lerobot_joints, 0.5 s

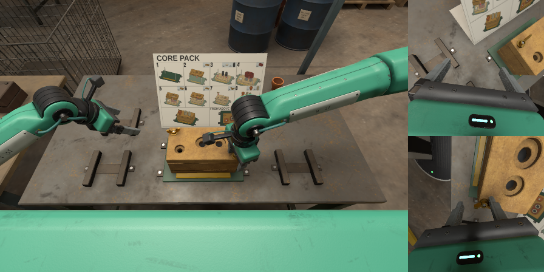R joints 94 33 -112 131 -101 73 -11, 379 -98 149, -1 0 -100, 93 36 0, 57. L joints 24 64 -32 127 -115 65 4, 506 265 174, 41 -40 -82, -70 -72 0, 110. Torso joints 747. Base. Head 0 57. Camera 124 2 674, 54 0 -84, 0 -100 0
{"right_j1.pos": 93.5, "right_j2.pos": 32.7, "right_j3.pos": -112.1, "right_j4.pos": 131.1, "right_j5.pos": -101.2, "right_j6.pos": 72.8, "right_j7.pos": -11.3, "right_grip.pos": 51, "left_j1.pos": 23.5, "left_j2.pos": 64.2, "left_j3.pos": -32.3, "left_j4.pos": 127.5, "left_j5.pos": -115.0, "left_j6.pos": 64.6, "left_j7.pos": 3.9, "left_grip.pos": 100, "t1.pos": 746.5, "forward.pos": 0.0, "left.pos": 0.0, "turn_left.pos": 0.0, "pan.pos": 0.0, "tilt.pos": 57.0}

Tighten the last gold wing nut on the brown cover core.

{"right_j1.pos": 93.7, "right_j2.pos": 33.1, "right_j3.pos": -111.8, "right_j4.pos": 128.7, "right_j5.pos": -100.4, "right_j6.pos": 72.7, "right_j7.pos": -15.2, "right_grip.pos": 28, "left_j1.pos": 23.5, "left_j2.pos": 64.2, "left_j3.pos": -32.3, "left_j4.pos": 127.6, "left_j5.pos": -115.0, "left_j6.pos": 64.6, "left_j7.pos": 4.0, "left_grip.pos": 100, "t1.pos": 746.4, "forward.pos": 0.1, "left.pos": -0.1, "turn_left.pos": 0.0, "pan.pos": 0.0, "tilt.pos": 56.9}
